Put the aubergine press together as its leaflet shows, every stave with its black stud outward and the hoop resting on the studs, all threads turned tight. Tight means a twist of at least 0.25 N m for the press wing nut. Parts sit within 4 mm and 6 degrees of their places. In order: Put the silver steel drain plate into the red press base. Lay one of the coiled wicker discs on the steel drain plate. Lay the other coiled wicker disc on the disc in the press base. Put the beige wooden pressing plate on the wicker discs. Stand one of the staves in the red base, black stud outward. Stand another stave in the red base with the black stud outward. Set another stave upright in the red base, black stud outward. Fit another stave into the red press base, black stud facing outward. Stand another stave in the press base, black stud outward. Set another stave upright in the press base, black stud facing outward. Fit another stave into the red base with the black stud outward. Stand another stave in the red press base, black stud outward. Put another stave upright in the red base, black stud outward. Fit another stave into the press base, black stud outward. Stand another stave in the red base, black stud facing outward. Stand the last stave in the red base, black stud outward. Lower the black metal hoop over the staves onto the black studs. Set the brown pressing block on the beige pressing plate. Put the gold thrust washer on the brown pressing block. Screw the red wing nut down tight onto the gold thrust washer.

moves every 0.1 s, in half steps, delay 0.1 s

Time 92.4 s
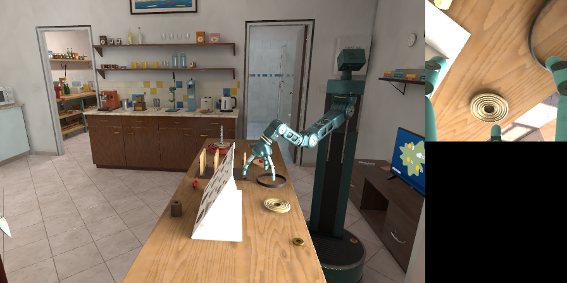C516 R561629559498600496600502505148t500415652i573542653m427542652e629596597

hold
R510514485500492500500
R521530466503484499500
R534546450504476498500
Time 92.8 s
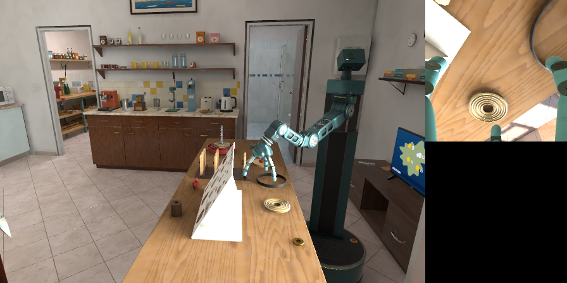C516 R563631556499600497599502511148t500415652i573542653m427542652e630598596

R541554443504472498500
R546558439503470499500
R545556441502470501500
R539548449502474501500
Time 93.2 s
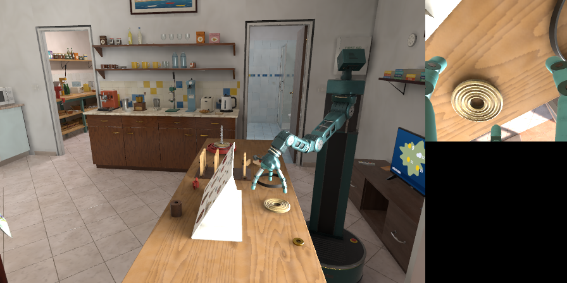C516 R571642545500600499596500529148t500415652i573542653m427542652e635600593

R529536462500480500500
R516520479
R506508494500496500500
hold
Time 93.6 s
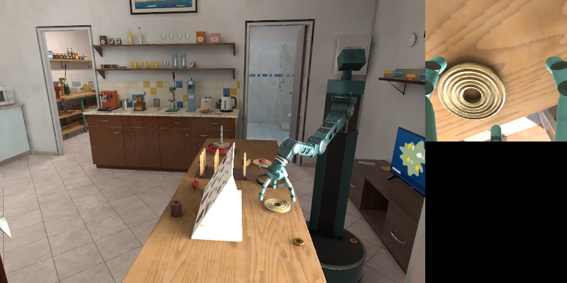C516 R576648538500600500592500540148t500415652i573542653m427542652e639603590

R500498500500500500500
hold
R500502500
R499520502
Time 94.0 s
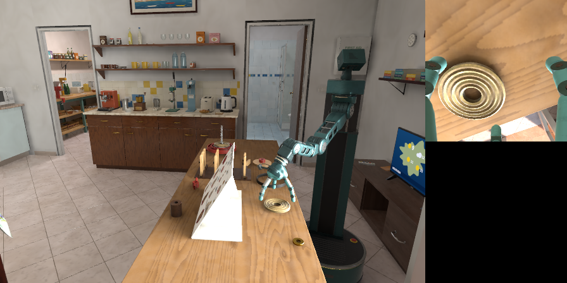C516 R576648538500600500591500541148t500415652i573542653m427542652e639603590

R499536502
R501528503
R500512500
hold
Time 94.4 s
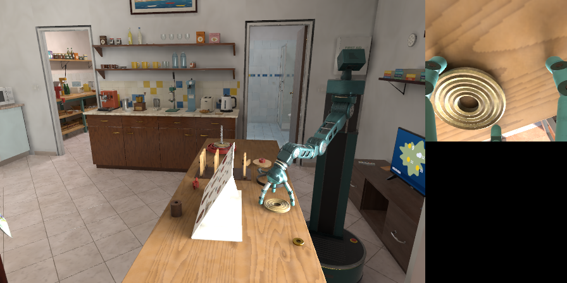C516 R576654538500600500591500541148t500415652i573542653m427542652e639604591

hold
Rt500504500i497498500m503498500
Rt500509500i492496500m507496500
Rt500512500i490494500m510494500
Rt500510500i491495500m510494500
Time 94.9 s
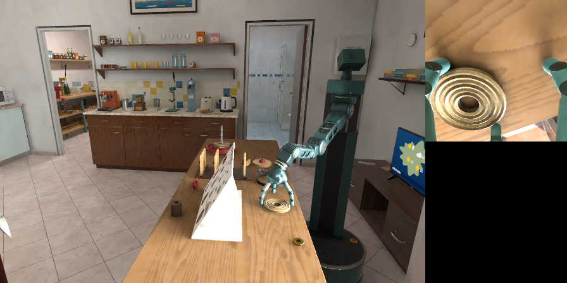C516 R576654538500600500591500541136t500424653i566538653m434538653e639604591

Rt500507500i491495500m510494500
Rt500501502i494496502m508496502
R500500500t500517503i475486501m527484502
Rt500534502i458476495m545474496
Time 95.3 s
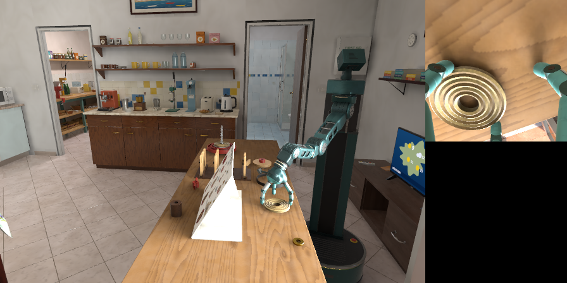C516 R576654538500600500591500541122t500426653i554531655m439535653e639604591

Rt500541499i456474490m550471492
Rt500542499i469482489m551470489
Rt500544495i489494494m548471489
Rt500536497i509505502m540476493
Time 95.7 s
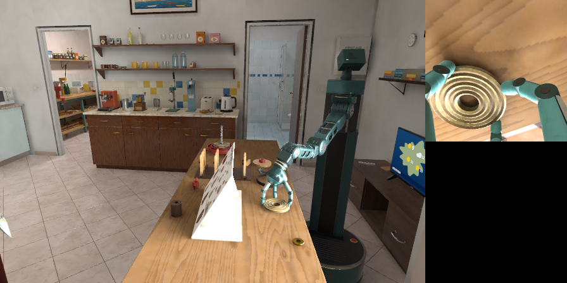C516 R576653538499600500591501541087t500427653i512507645m440534653e639604591

Rt500527499i521512507m530481497
Rt500518501i526515507m523485499
Rt500513501i522513504m521486500
Rt500511501i515509501m518488501
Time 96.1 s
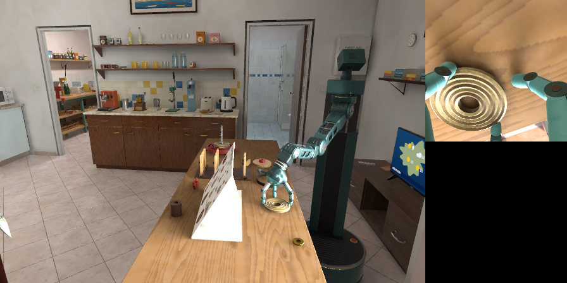C516 R576654538500600500591500541104t500430652i533519652m437536651e639604591

Rt500509501i510506500m516489501
Ri508504500m514490501
Rt500509501i506503500m512491501
R500496500t500509501i505503500m510492501
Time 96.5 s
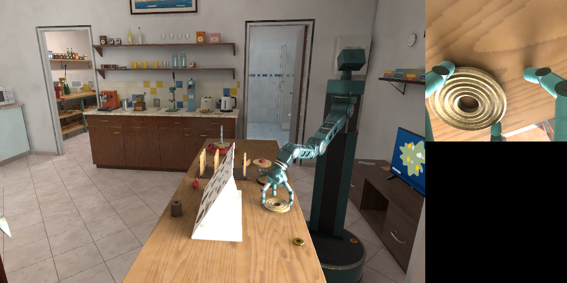C516 R576654538500600500591500541115t500428651i547527653m438536651e639604591

R500478500t500508501m510493501
R500456500i503502500m510493502
R498436499496500500500t500510502i499499500m514491502
R497424498493500500500t500515502i493496500m519488502
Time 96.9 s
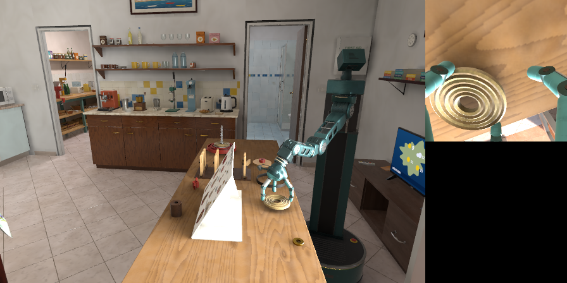C516 R576648538500600500591500541119t500428651i551529653m438536651e639603591

R498414499t500521502i486492500m525484501
R500410500t500527501i480488498m533480499
R502420501503500499500t500523501i488493499m529482500
R503440502507500500500t500518501i499500500m524485501
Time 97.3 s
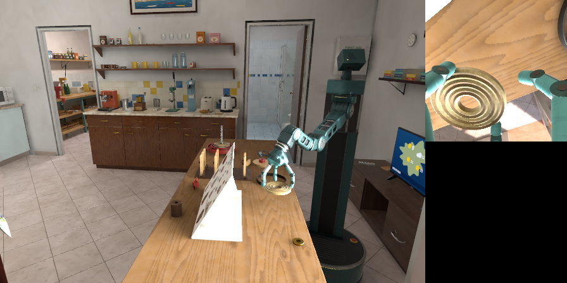C516 R575628538500600497591502541104t500429652i533519652m439535651e636596589

R503468502506500499500t500515501i509505501m519487501
Rt500512501i512507501m516489501
Rt500511501i511506500m514490501
R500500500t500510501i508505500m513491501
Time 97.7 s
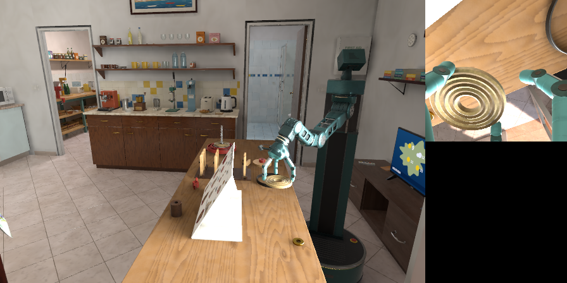C516 R576624538500600500591500541112t500428652i542524653m438536651e635593587

Rt500509501i506504500m511492501 B499500500
Rt500508501i505503500m511492501 B495500499
Rm510493502 B487500497
Rm510493502 B477500495
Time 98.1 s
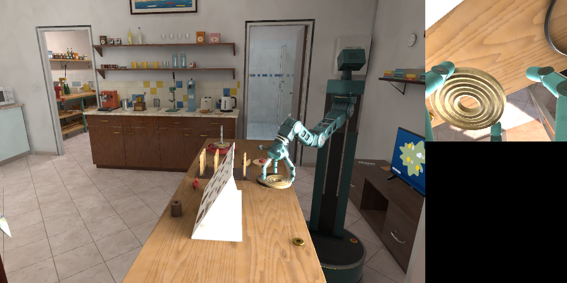C516 R575624542500600500592500539118t500427651i550529653m438536651e635593590

Rt500511502i497498500m514491502 B467500497
Rt500516502i491495500m520487502 B459500497
Rt500522501i484491499m528483500 B452499495
Rt500526501i482490498m532480499 B445499492
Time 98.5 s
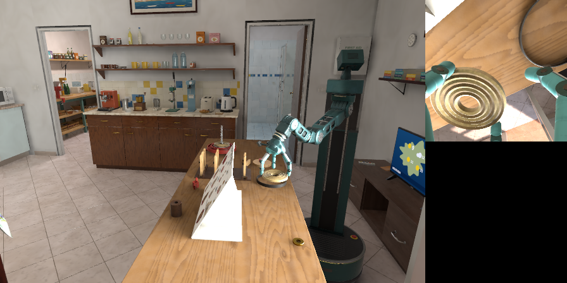C516 R577624559500600500593500536114t500428652i545526653m438536651e638593602

Rt500521501i492495499m527483500 B439499489
Rt500517501i503502501m522486501 B435500484
Rt500514501i510506501m518488501 B431500483
Rt500512501i511507501m515489501 B430500482
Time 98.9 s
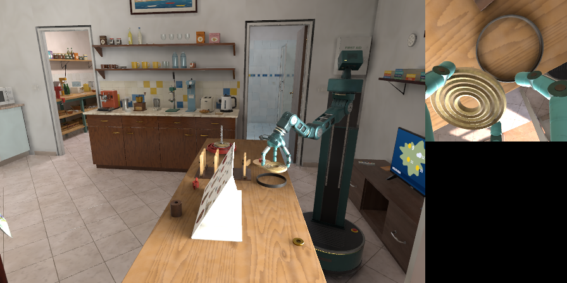C516 R585624592500600500595500532108t500428652i538522652m439535651e650593635

Rt500510501i509505500m513490501 B430500482
Rt500510501i507504500m512491501 B431500480
Rt500509501i506503500m511492501 B433500481
Rt500508501m511493501 B437500481
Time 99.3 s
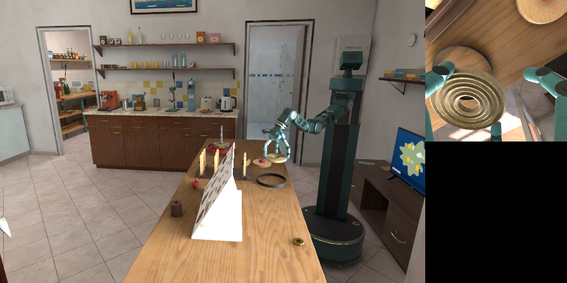C516 R595624625500600500596500527116t500428651i548528653m438536651e661593665

Ri503502500m510493501 B442500482
Rm511493501 B448500483
Rt500512502i497498500m515490502 B455500485
Rt500516502i491495500m520487502 B463500488
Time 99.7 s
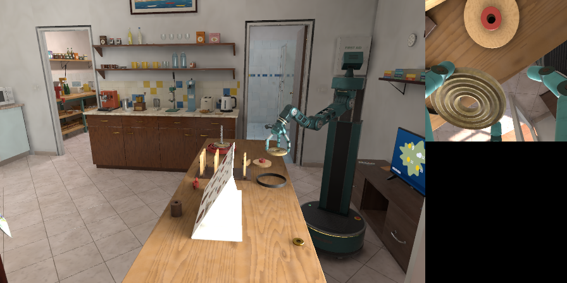C516 R602624648500600500597500523118t500428651i550529653m438536651e669593683

Rt500522501i485491499m527483500 B472499491
Rt500522501i486492499m527483500 B481499494
Rt500518501i496498500m522486501 B491499496
Rt500514501i506503500m518488501 B501499493
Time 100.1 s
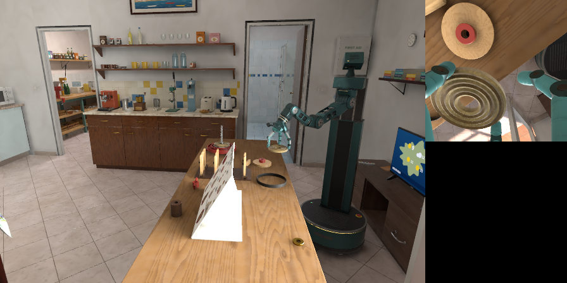C516 R607623661500600499598500521106t500428652i536521652m439535651e675593695

Rt500512502i510506501m515490502 B513499484
Rt500510501i510506500m513491501 B524499470
R496504500t500510501i508504500m511491501 B534498458
R494504501t500509501i505503500m511492501 B543497447
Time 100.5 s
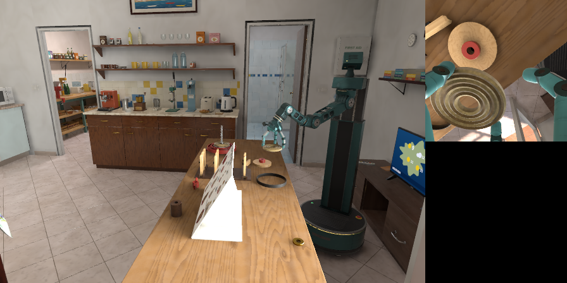C516 R594623667500600500599500512115t500428652i547527653m438536651e665593696

Rt500508501i504502500m510493501 B550497439
B555496433
Rm511493502 B557496428
R498500503t500513501i496498500m515490501 B558496427
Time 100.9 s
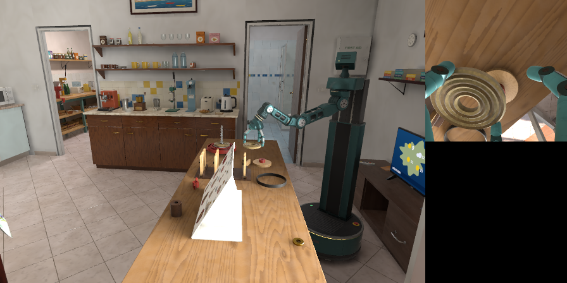C516 R564624684500600500600500492118t500428651i550529653m438536651e640593699

Rt500517502i491495500m520487502 B556496429
Rt500522501i485491499m527483500 B552496433
R502498501t500520501i489493499m526483500 B545497442
Rt500516501i497498500m522486501 B537498454
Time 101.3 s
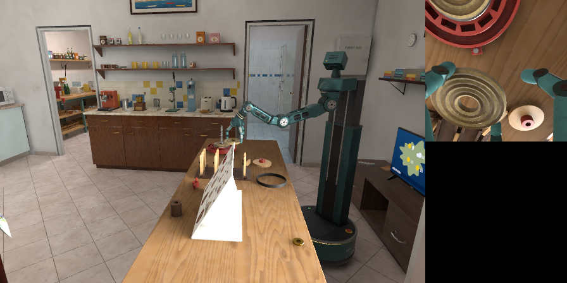C516 R538624708500600500596500472107t500429652i538522652m439535651e616593707

R504496498t500513502i506503501m518488502 B528498466
Rt500511501i509505501m515490502 B517499478
Rt500510501i509505500m513491501 B506499492
R505496496t500510501i507504500m511492501
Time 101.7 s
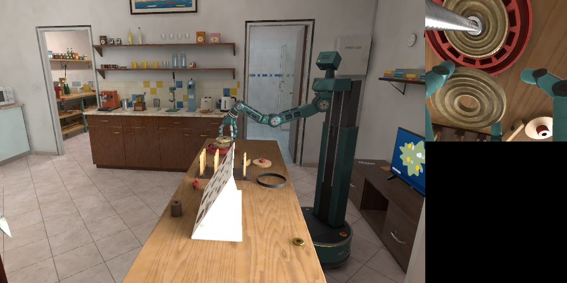C516 R530624716500600500594500465113t500427652i545526653m439535651e608593710

Rt500509501i505503500m511493501
Rt500508501i504502500m510493501
Ri503502500m510493502
R497502501m511493502
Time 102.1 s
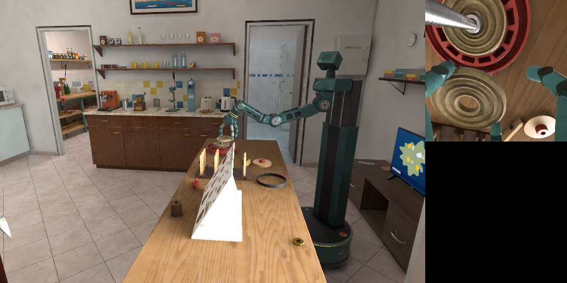C516 R531624716500600500594500465118t500428651i550529653m438536651e608593710

Rt500513502i496498500m515490502
Rt500517501i489494499m521486501
Rt500524501i481489498m530481499
Rt500526501i482489498m533480499
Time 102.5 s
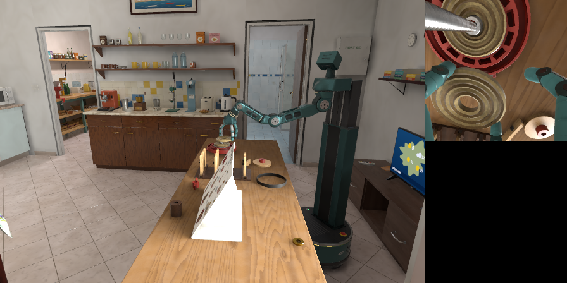C516 R531624717500600500594500465110t500429652i541524652m439535651e608593710

Rt500521501i494496500m527483500 B500500500
R498484503499502502500t500517501i505503501m521486501
R497458508496504502500t500514501i511507501m517488501
R499428513496508502500t500512501i512507501m515490501
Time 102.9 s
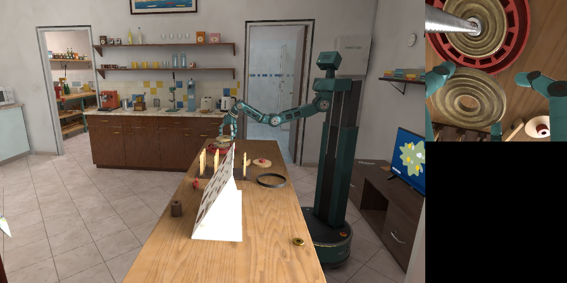C516 R530622717499600499593500464106t500428652i536521652m439535651e608592710

R503406518496510502500t500511501i510506500m513491501
R502404527497514501500t500510501i507504500m511491501
R500418538500518500500t500509501i505503500m511492501
R495446556501526503500t500508501i504502500m510493501
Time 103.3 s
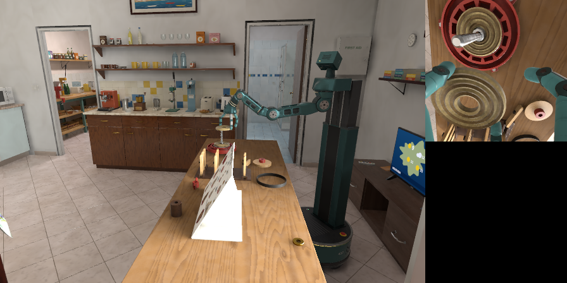C516 R530601723498600497589501455116t500428651i548528653m438536651e604577714

R491478577500532507500i503502500
R492502580499532509500
R496518571498526511500t500510502i499499500m513491502
R497520546499516509500t500514502i493496500m518488502
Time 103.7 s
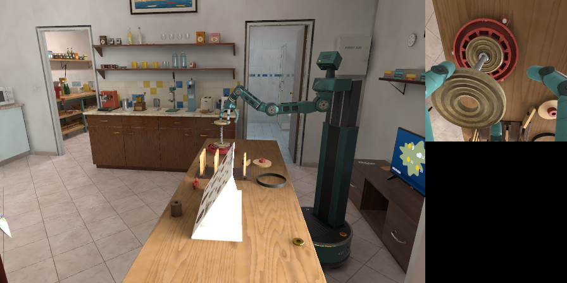C516 R529600739491600497577505436118t500428651i550529653m438536651e604576721

Rt500519501i488493499m523485501
Rt500522501i486492499m526484500
R501498498t500519501i493496500m523485501
Rt500514501i503502501m518488501
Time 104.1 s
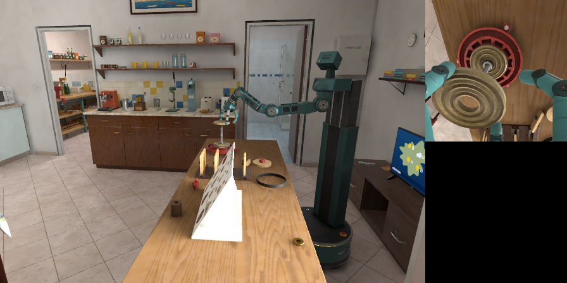C516 R529601741489599498575506434108t500429652i538522652m439535651e605577722

R502512501t500511501i509505501m515490501
R500532500t500510501i509505500m513491501
R499552497t500509501i507504500m511492501
R499566497i505503500m510492501
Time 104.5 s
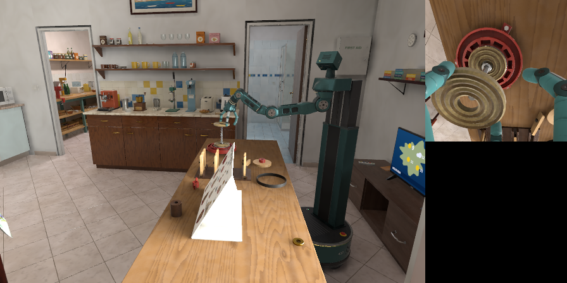C516 R529606741489599498575507434114t500428651i545526653m439535651e605580722

R500578500t500508501i504503500m510493501
R500584500i503502500m510493502
R502584501m510493502
R500580500t500511502i498499500m513491502
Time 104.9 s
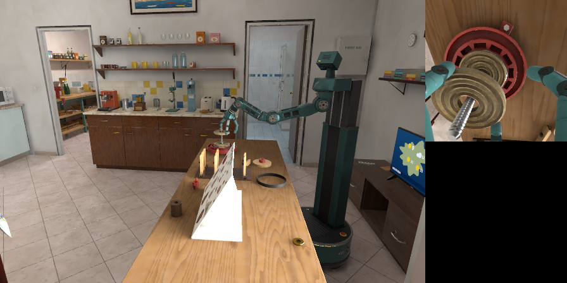C516 R529625741490599498575506434118t500428651i550529653m438536651e609593721

R500568500t500515502i492496500m519488502
R500552500t500521501i485491499m526484500
R500540500t500525501i482489498m531480499
R500534500t500522501i490494499m527483500
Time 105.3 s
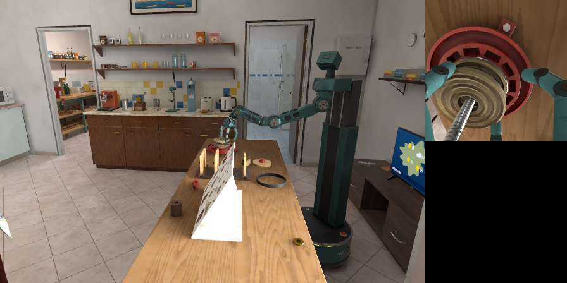C516 R529637741490599498575506434107t500429652i537522652m439535651e611598721

R500522500t500517501i502501500m522486501
Rt500514501i509505501m518488501
Rt500512501i511507501m515489501
Rt500510501i510506501m513491501
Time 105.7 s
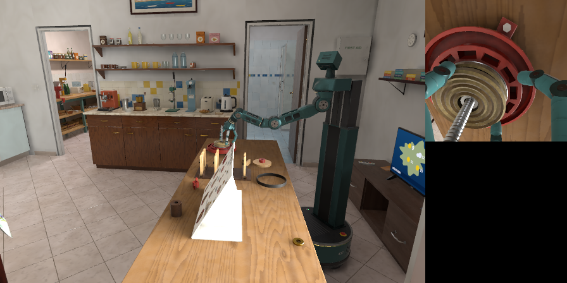C516 R529640741490599498575506434109t500428652i539523652m439535651e611599721

Rt500509501i507504500m511492501
Rt500504501i501500500m505496501
Rt500500501i495497499m501500500
Rt500499500i495497500m499500500
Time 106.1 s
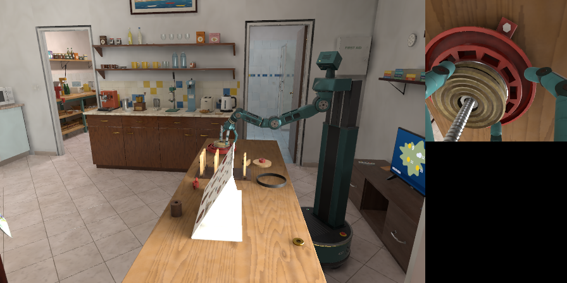C516 R529640741490599498575506434115t500427652i545526653m438536651e611599721

R500498500t500499500i498499500m499501500
Rt500499499i501501500m498501500
R500498500t500497499i503502500m498501500
Rt500495500i512507500m493504501
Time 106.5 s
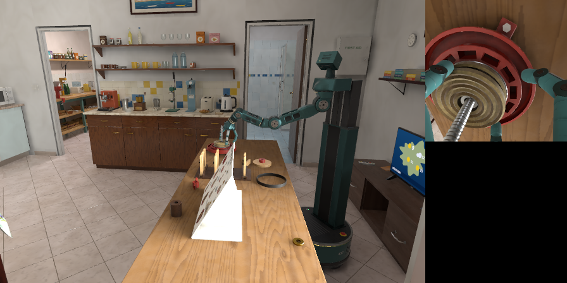C516 R529640741489599498575506434117t500425651i544525652m436537651e611599721

Rt500494501i521512500m490506501
Rt500493501i524514500
Rt500495501i519511499m497502500
Ri510506499
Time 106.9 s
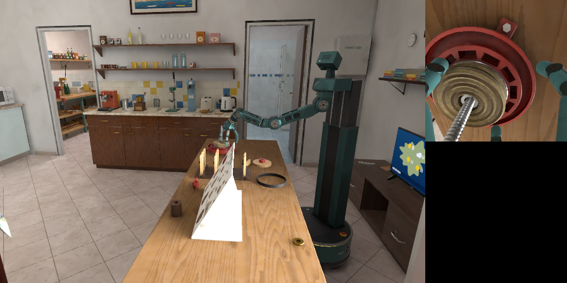C516 R529640741489599498575506434148t500416652i568539653m426543652e611599721

Rt500500501m501499501
Rt500501500
R501496498t500506500i498499500m503498500
R506478502t500511500i493496500m508495500
R512458503498500499500t500512500i489494500m510494500
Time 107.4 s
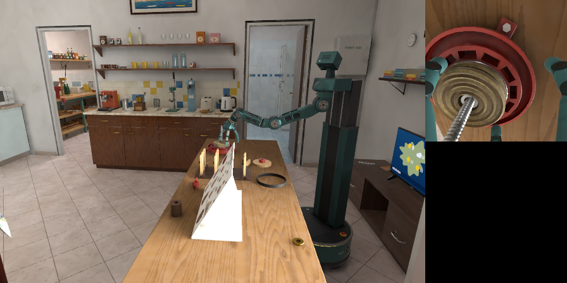C516 R529639741489599498575506434148t500418653i572541652m428542653e611599721

R525450494497498498500t500509500i490494500m510494500
R537450479495494497500t500506500i490494500m510494500
R554460451492488495500t500504500i490494500m510494500
R565470427490484494500t500504500i490494500m510494500
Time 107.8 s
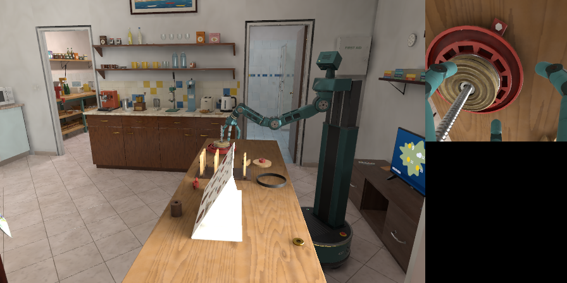C516 R535629738491599495577504436118t500432653i558533653m442534653e613603720

R562480405493482496500t500506500i490494500m510494500
R553484389498482499500t500508500i490494500m510494500
R547490381503482499500t500508500i490494500m510494500
R543494378503484502500t500508500i490494500m510494500
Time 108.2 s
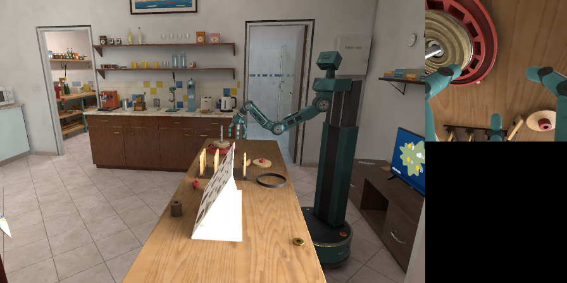C516 R547624717493599491584501446095t500439653i545526653m454527653e617611710

R542496385504484505500t500508500i496498500m509495500
R538496394504486505500t500509500i496497500m504497500
R531496413504488505500t500509500i497498500m503498500
R524498435502490504500t500507500i499500500
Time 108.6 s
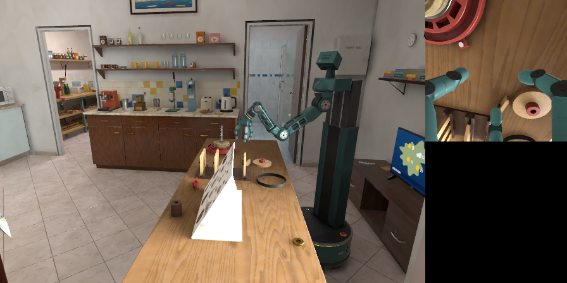C516 R556623694490599493590506456076t500450653i539522653m463522653e622616696

R515500462501494503500t500507498i488493497m512493497
Rt500502500i498499500m501499500
R500500500500500500500t500503500i497498500m502499500
Ri504502501m495503501
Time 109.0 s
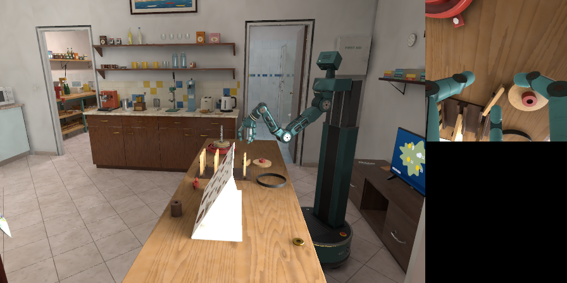C516 R558623687488599494591508459062t500456652i532519652m468518652e623617693

Rt500502500
R500490500e500490500
R500474500e500474500
R499460502e500460500
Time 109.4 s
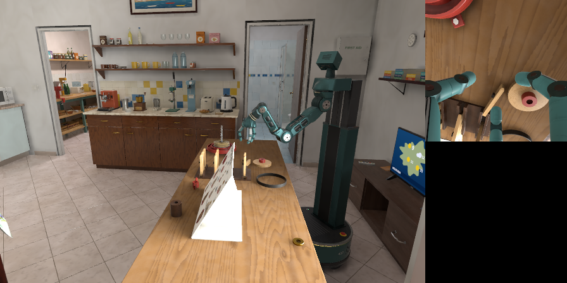C516 R558622687488599494591508459065t500458652i535520652m465520652e623615693

R500454500e498454499
R500454500e498456499
R500464500e502462501
R500480500e502478501
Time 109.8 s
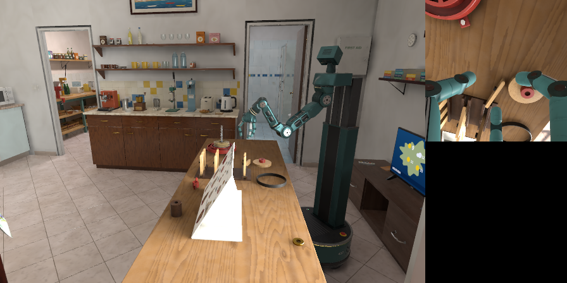C516 R558613687488599494591508459066t500458652i535520652m465520652e623607693

hold
hold
hold
hold
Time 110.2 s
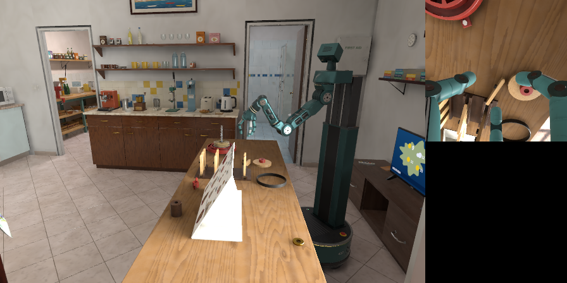C516 R558611687488599494591508459066t500458652i535520652m465520652e623605693

hold
B495500506
B483500521
R503498499 B469499539
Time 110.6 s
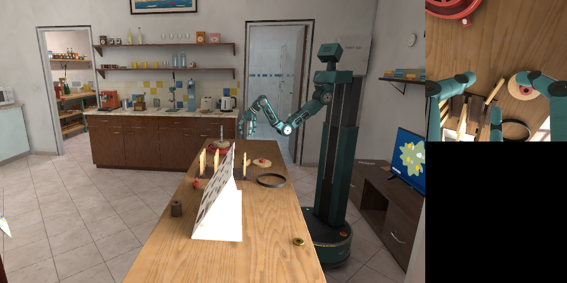C516 R559611686489599494591508460066t500458652i535520652m465520652e624605693

R510494499 B457498553
B450497561
B447497563
B451497560
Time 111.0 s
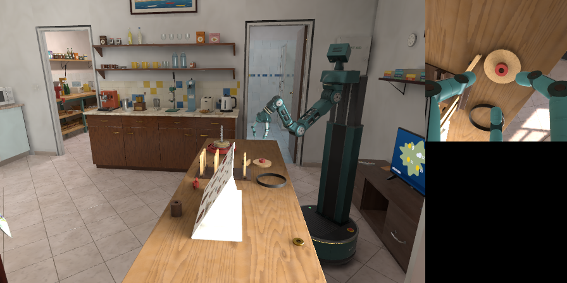C516 R584610670489599492597508476066t500458652i535520652m465520652e643605688

B459498550
B472499534
B487500516
R494504498 B502500508
